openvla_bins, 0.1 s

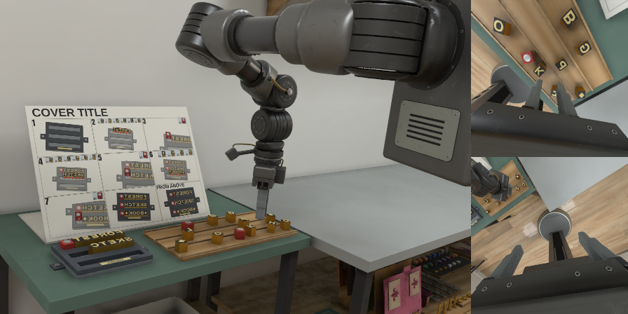R 342 -206 1009, -10 97 21, 92 1 38, 110. L 61 129 1179, -10 97 20, 18 -18 97, 29. Camera 430, 10 -97 -21

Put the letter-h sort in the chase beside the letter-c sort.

128 128 128 128 128 128 255 133 130 132 127 131 130 67
